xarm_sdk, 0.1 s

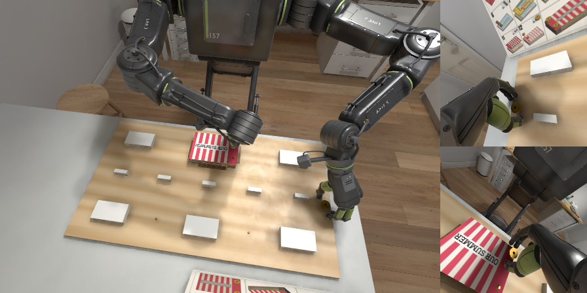R 371 57 57, 0 -1 -100, -100 -5 0, 34, tips 15 22 125, 24 71 126, 7 71 126, -10 41 66, -21 39 60. L 540 339 28, 0 -1 -100, -86 -50 0, 40, tips 15 -19 124, 24 -74 125, 6 -74 125, -10 -40 66, -22 -39 60. Base. Camera 777 59 636, -54 -6 -84, -14 99 2
right.set_servo_cartesian([370.8, 57.1, 56.7, -180.0, -0.3, -87.1])
right.set_gripper_position(303)
right.move_thumb(15.0, 21.9, 124.8)
right.move_index(23.9, 71.1, 125.6)
right.move_middle(6.6, 71.2, 125.5)
right.move_ring(-10.1, 40.7, 66.3)
right.move_little(-21.4, 38.6, 59.9)
left.set_servo_cartesian([539.9, 339.3, 27.9, 179.8, -0.3, -59.8])
left.set_gripper_position(355)
left.move_thumb(15.4, -19.3, 124.0)
left.move_index(23.6, -74.5, 125.3)
left.move_middle(6.5, -74.1, 125.0)
left.move_ring(-10.1, -39.9, 65.9)
left.move_little(-21.6, -39.0, 59.6)
base.move(0.0, 0.0, 0.0)

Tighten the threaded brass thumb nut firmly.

right.set_servo_cartesian([370.8, 57.7, 56.7, -179.8, -0.5, -87.1])
right.set_gripper_position(150)
right.move_thumb(15.9, 34.9, 121.7)
right.move_index(22.9, 65.1, 123.6)
right.move_middle(5.6, 65.2, 123.5)
right.move_ring(-10.0, 40.6, 64.3)
right.move_little(-21.4, 39.6, 58.9)
left.set_servo_cartesian([539.8, 340.0, 27.7, 179.8, -0.3, -59.8])
left.move_index(23.5, -74.8, 125.0)
left.move_middle(6.4, -74.2, 125.0)
left.move_little(-21.4, -39.0, 59.6)
base.move(0.0, 0.1, 0.0)
